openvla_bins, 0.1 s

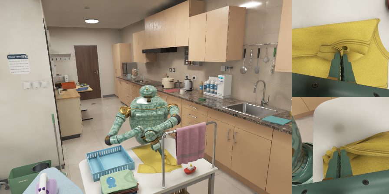R 76 415 1698, 66 59 47, 45 20 -87, 4. L 131 454 1454, 48 86 18, -3 22 -97, 4. Base. Camera 824, -3 -97 -22

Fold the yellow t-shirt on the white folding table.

131 125 129 128 129 127 13 133 122 129 128 124 129 13 128 128 128
